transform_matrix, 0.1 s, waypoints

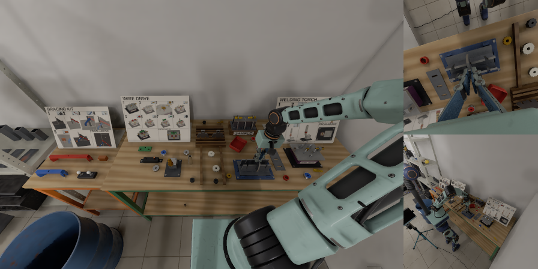R 394 -156 119, 0 0 -100, -1 100 0, 5. Base. Camera -1 135 730, 67 1 -74, 1 -100 0
matrix: -1.000 -0.007 -0.005 0.394 -0.007 1.000 -0.003 -0.156 0.005 -0.003 -1.000 0.119; gripper: 0.005
base: 0.000 0.000 0.000

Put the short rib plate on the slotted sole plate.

matrix: -1.000 -0.007 -0.004 0.394 -0.007 1.000 -0.004 -0.156 0.004 -0.004 -1.000 0.115; gripper: 0.000
base: 0.000 -0.001 0.000
